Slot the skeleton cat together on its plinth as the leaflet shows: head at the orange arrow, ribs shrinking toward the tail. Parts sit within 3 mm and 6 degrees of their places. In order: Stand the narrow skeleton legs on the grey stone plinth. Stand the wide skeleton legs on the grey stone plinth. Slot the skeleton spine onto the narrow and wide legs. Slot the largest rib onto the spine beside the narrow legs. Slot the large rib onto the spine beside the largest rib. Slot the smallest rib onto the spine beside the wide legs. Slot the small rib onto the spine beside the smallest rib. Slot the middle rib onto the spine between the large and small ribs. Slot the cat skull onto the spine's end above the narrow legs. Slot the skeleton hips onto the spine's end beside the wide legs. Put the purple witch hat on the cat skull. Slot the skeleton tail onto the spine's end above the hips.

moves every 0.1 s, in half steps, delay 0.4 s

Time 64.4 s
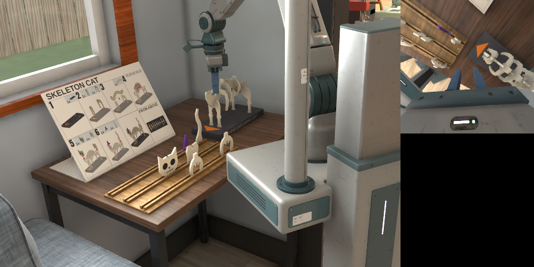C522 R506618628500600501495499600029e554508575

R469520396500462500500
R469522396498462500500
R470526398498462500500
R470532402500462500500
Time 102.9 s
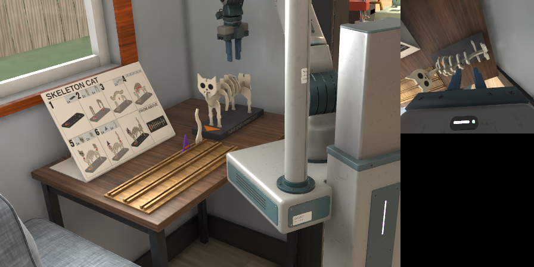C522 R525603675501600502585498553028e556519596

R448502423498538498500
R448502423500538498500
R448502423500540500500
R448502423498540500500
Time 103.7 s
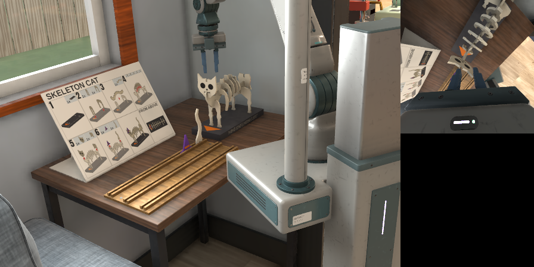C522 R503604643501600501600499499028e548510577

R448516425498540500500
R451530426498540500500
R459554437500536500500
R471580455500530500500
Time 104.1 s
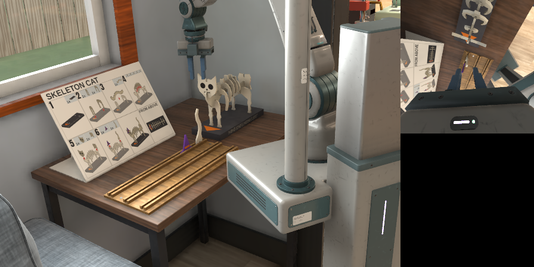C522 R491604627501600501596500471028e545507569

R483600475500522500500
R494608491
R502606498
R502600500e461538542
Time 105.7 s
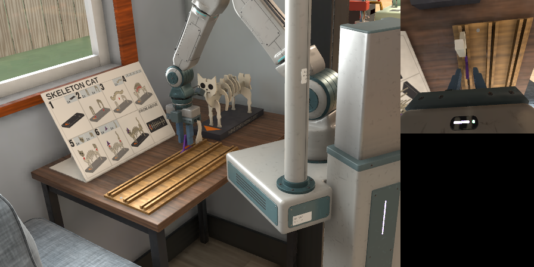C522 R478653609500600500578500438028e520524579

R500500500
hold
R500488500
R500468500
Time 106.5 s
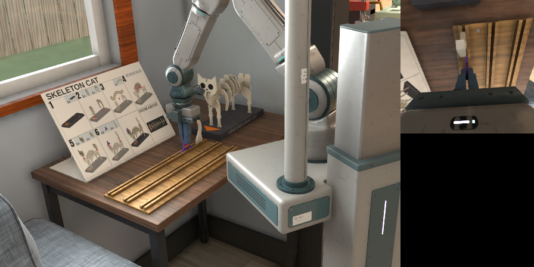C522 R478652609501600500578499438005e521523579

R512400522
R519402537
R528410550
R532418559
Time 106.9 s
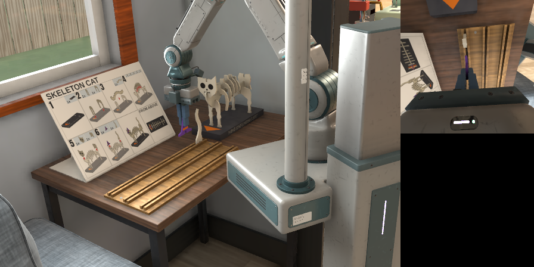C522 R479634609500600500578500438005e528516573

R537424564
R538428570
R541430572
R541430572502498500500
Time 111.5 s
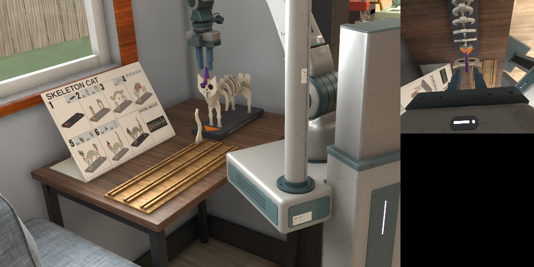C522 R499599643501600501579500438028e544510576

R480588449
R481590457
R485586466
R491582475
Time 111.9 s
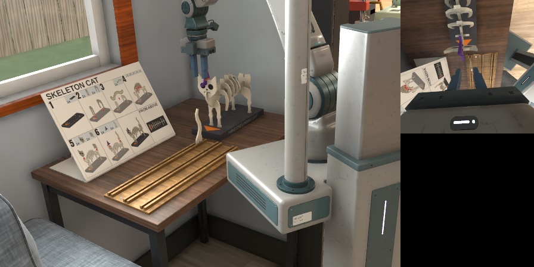C522 R494607632501600501579500438028e543509571

R495570487
R498558492
R500544498
R500532498
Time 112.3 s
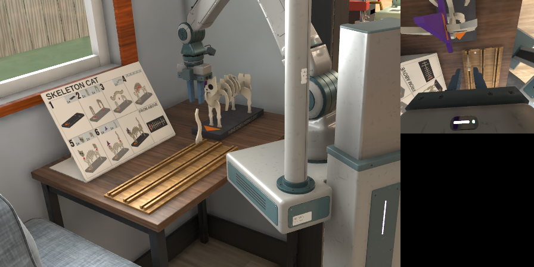C522 R490625624501600500578500438028e537512574

R500522500
R500514500
R500508500
R500502500
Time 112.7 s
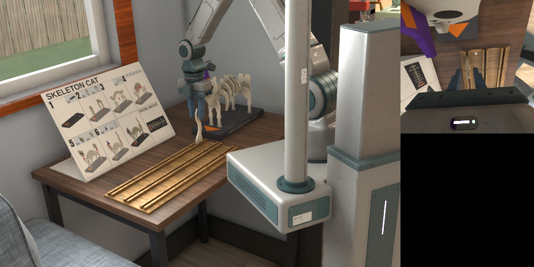C522 R489637622501600500578500438028e532516578

hold
hold
R502498498500500500490
R501496496500500500472
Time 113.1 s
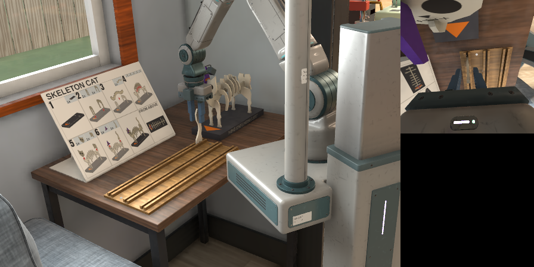C522 R489640622500600500578500438028e531517579

hold
hold
hold
hold
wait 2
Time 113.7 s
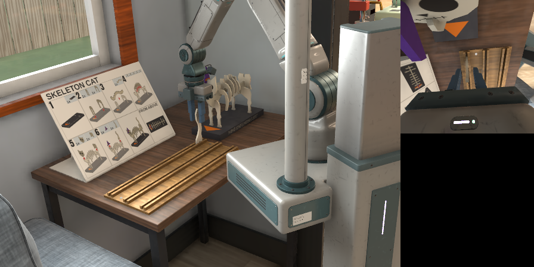C522 R489639622500600500578500438028e531517579

hold
R500496500
R500476500e516490497
R500450500
R500422500
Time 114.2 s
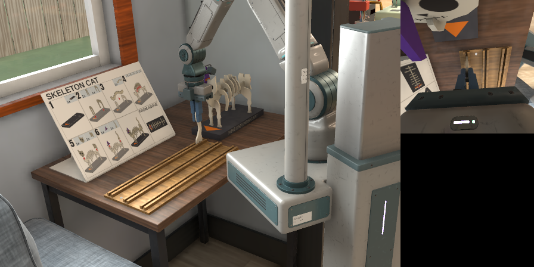C522 R489639622500600500578500438006e531517579

R500404500
R500392500
R500386502
R498386502
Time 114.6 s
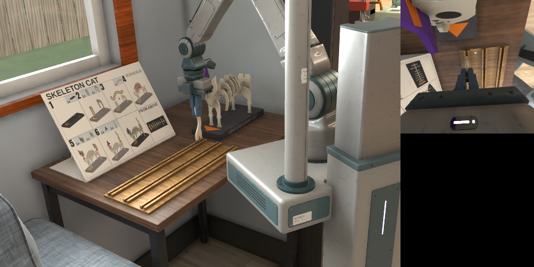C522 R489632622500600500578500438006e534515577

R498386502
R500386502
R504388507
R518400529
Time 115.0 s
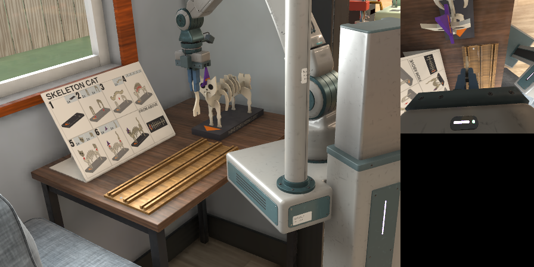C522 R489609622500600500578500438006e542508569

R533416553
R548442576
R556466589500498500500
R562486598
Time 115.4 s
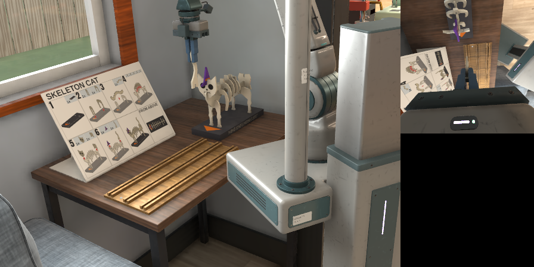C522 R490585623500600501578500438006e548504562

R564494599
R564496597
R564494597502500500500
R564494597
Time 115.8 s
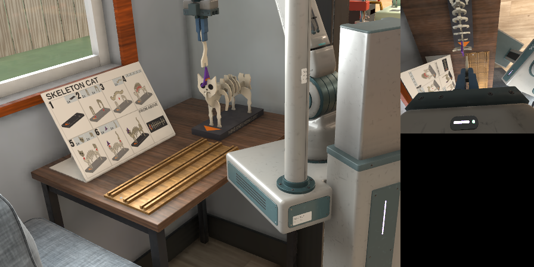C522 R501574639500600500579500438006e550505566

R564496597
R564498597502500500500
R564502597
R563514594
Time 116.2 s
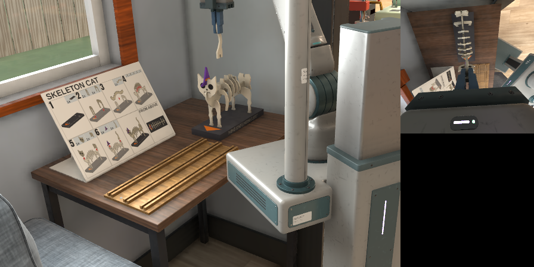C522 R513573657501600500579500438006e549510577

R558532588502500500500
R543558565
R526578540
R511578516
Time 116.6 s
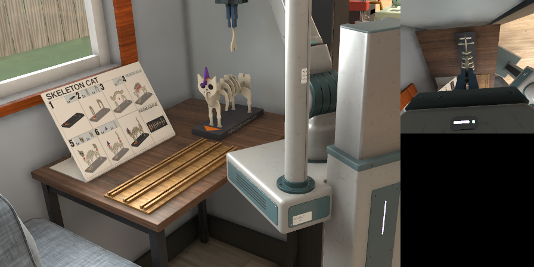C522 R528572679501600501579500438006e550518592

R503568504
R502550498
R500536498
R500522500
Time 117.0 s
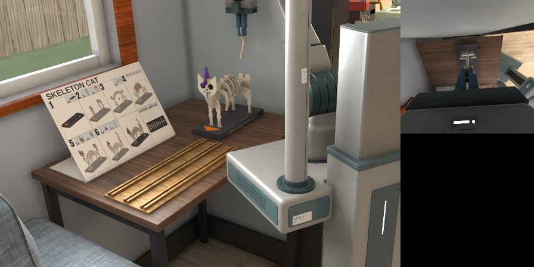C522 R537585691501600501579500438006e552528604

R500514500
R500506500
hold
hold
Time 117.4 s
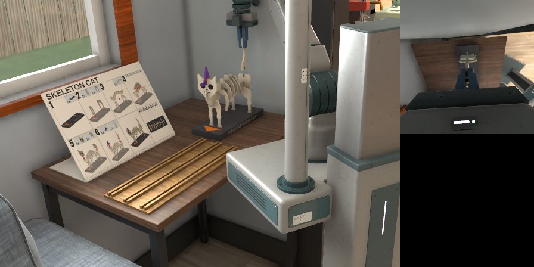C522 R537595691501600502579500438006e552528605

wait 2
R500500498
R500502498
R502504498
R502508498
R500512500
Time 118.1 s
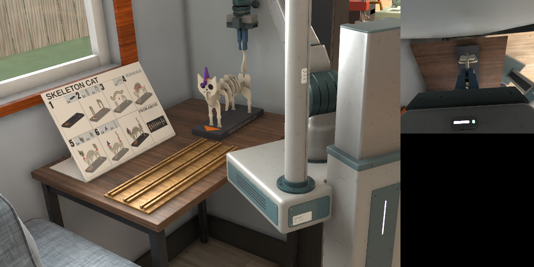C522 R537596691501600502579500438006e552529605

R500512500
R500512500
R500512500
R500512500
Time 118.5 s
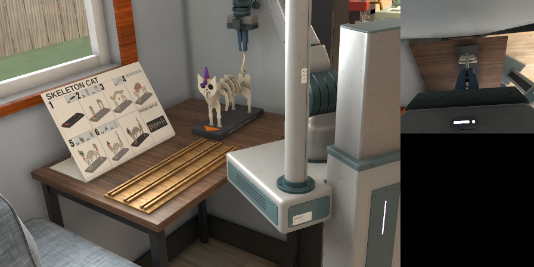C522 R537598691501600502579500438006e552528605

R500512500
R500510500
R500510498
R500512498
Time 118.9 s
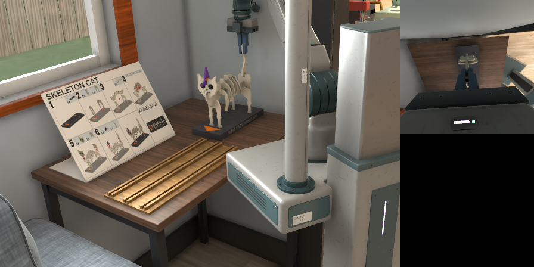C522 R537600691501600502579500438006e552529605

R500510498
R500510500
R500508500
R500506500
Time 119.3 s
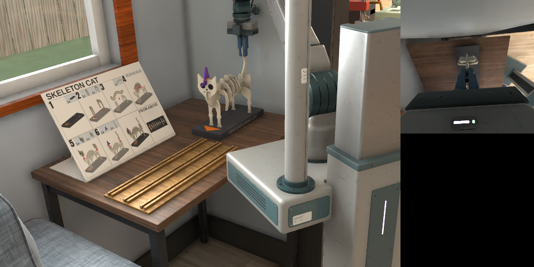C522 R537603691501600501579500438006e552529605

hold
hold
R500502500500502500513
hold
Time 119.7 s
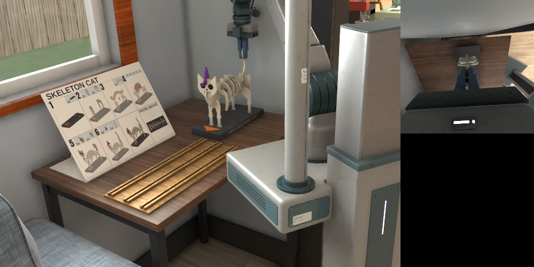C522 R537605691501600502579500438006e552529606

hold
hold
R500494500
R500472500
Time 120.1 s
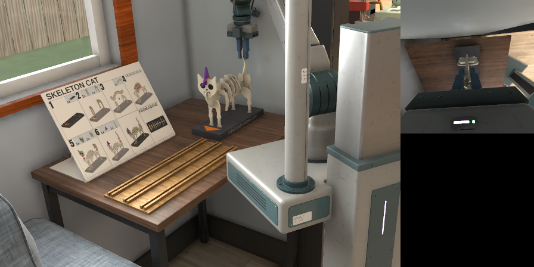C522 R537605691501600502578500438019e552529606

R502448498500500500540
R502424489500500500540
R502418471498498500540
R504434436498498500540
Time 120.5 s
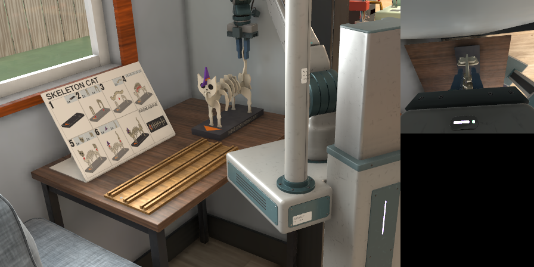C522 R537604691501600502578500438019e552529606

R507460403498500500540
R508478386498500500520
R510488386
R508494396
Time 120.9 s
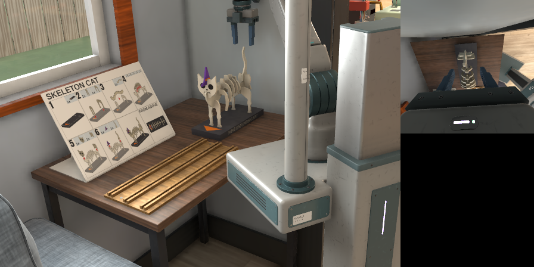C522 R537589687501600501579500438075e553525602

R507496411
R505498434
R503498455
R502498477
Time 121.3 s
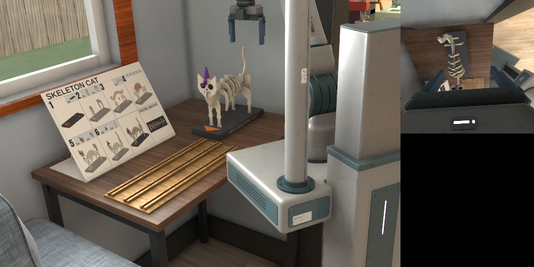C522 R538585664501600501579500438110e556511582

hold
R500502500
hold
R500500500
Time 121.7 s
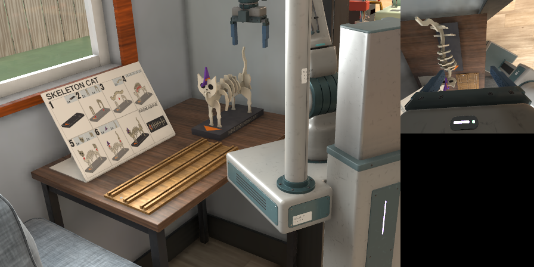C522 R539585651501600500579500438110e559504569

hold
hold
hold
hold
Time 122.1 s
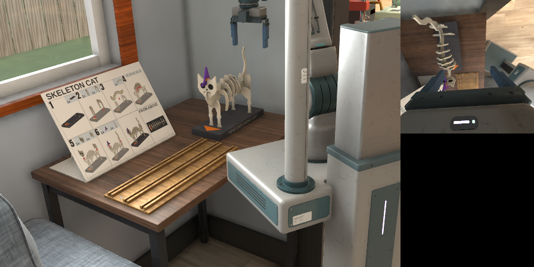C522 R539585651501600500579500438110e559504568

hold
hold
hold
hold
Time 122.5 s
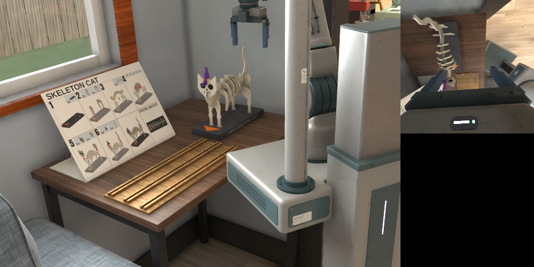C522 R539585651501600500579500438110e559504569

hold
hold
hold
hold
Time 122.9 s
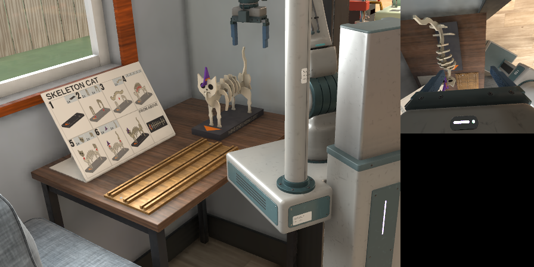C522 R539585651501600500579500438110e559504569

done
